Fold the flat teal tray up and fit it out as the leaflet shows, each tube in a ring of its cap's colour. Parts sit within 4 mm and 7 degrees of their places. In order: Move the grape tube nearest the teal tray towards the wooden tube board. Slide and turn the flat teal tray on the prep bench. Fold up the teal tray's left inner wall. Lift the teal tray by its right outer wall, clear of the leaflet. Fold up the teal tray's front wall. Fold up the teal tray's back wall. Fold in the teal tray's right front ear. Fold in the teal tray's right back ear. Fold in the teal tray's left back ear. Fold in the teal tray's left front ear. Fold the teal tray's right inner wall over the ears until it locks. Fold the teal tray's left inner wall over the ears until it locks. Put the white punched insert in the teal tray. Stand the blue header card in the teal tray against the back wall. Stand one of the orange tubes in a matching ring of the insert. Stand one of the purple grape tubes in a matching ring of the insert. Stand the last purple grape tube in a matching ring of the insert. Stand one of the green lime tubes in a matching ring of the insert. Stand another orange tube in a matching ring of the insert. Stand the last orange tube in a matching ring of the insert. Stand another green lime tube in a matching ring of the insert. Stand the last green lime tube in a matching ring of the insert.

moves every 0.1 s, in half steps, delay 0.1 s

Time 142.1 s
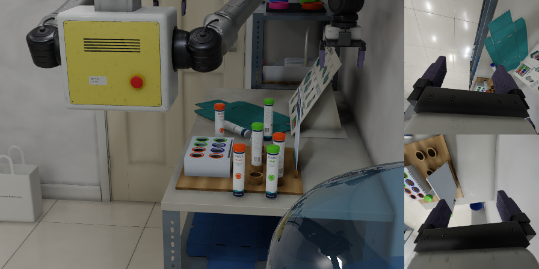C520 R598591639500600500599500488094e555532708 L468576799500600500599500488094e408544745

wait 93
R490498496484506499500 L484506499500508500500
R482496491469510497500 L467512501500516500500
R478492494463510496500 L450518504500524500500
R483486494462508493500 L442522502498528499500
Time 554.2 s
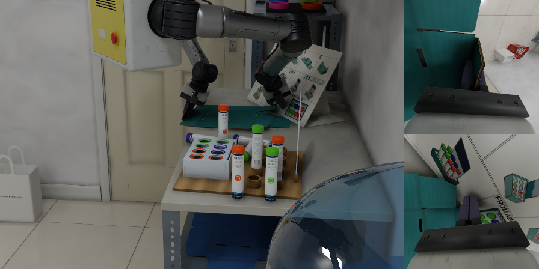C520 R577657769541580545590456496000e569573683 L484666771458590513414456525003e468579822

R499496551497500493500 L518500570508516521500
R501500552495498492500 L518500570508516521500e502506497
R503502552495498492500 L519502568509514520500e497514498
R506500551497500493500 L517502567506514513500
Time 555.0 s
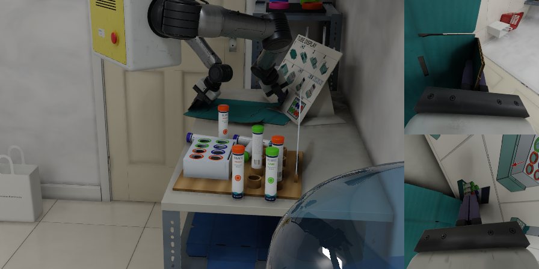C520 R580656791549577540584446500000e554578704 L493666800447579531431438538003e468577823

R535502524497500493500 L527502563500518500500e484508507
R534504517495500492500 L526504561498520503500
R532502513495500492500 L524504560497518505500
R528502508497500493500 L521502553497516505500
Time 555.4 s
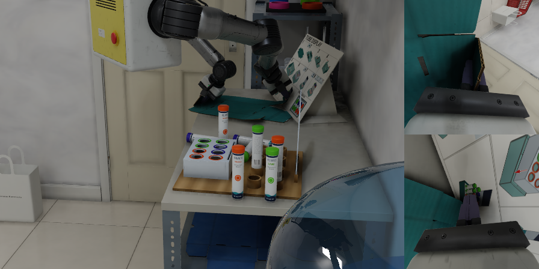C520 R585656796552576539582442503000e548583708 L500666813452579538435439545003e466577824

R523502505 L514504539499514506500
R514502500499500497500 L503506521
R510502495
hold
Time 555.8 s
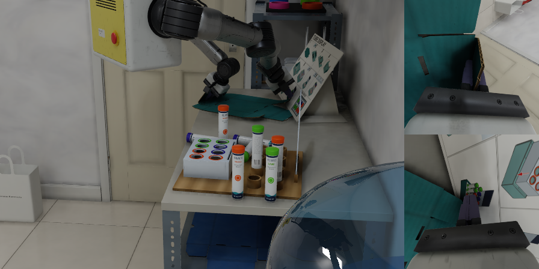C520 R588656798554575538580441504000e546584709 L504666821454579540438439548003e467577824

hold
hold
hold
hold
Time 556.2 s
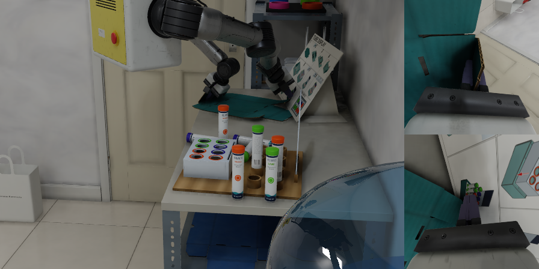C520 R588656798554575538580441504000e546584709 L504666821454579540438439549003e467577824

hold
hold
hold
hold
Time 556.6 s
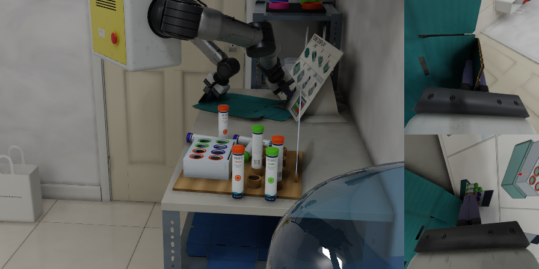C520 R588656798554575538580441504000e546584709 L504666821454579541438439549003e467577824

hold
hold
R517506496 L483504504
R523512498 L476504509
